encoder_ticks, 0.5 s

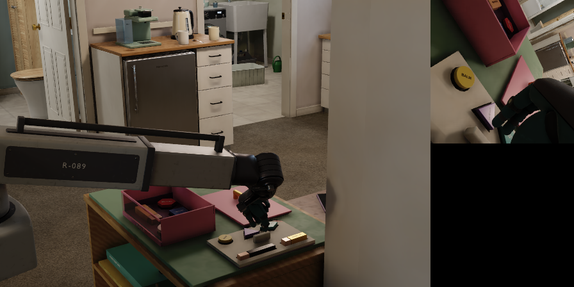R joints 21 77 167 43 -71 -120, 714 -133 876, 35 -6 -93, 19 98 1, 25, tips 15 28 122, 24 67 123, 6 67 123, -9 32 78, -18 32 70. Torso joints 704. Base. Camera -325 -1131 1554, 64 71 -30, 74 -67 -3
2291,2928,167,2541,1243,686,25,15,28,122,24,67,123,6,67,123,-9,32,78,-18,32,70,704,0,0,2048

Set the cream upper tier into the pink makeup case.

2286,2901,178,2546,1267,662,14,15,34,122,24,61,123,6,61,123,-9,31,78,-18,33,71,704,0,0,2048
